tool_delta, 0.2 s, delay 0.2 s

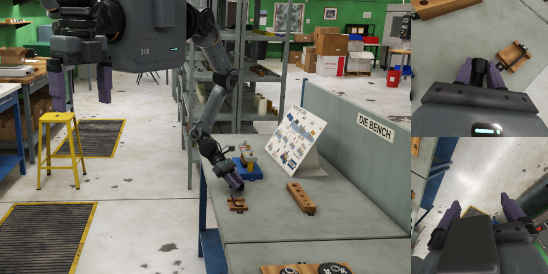R -233 169 773, 0 100 0, -61 0 -79, 94. L 158 693 1581, 63 60 -50, -62 0 -78, 36. Base. Camera 730, 1 29 96, 100 -3 0

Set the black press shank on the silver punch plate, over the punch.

R500500500 L526490471489476511465 B500500500
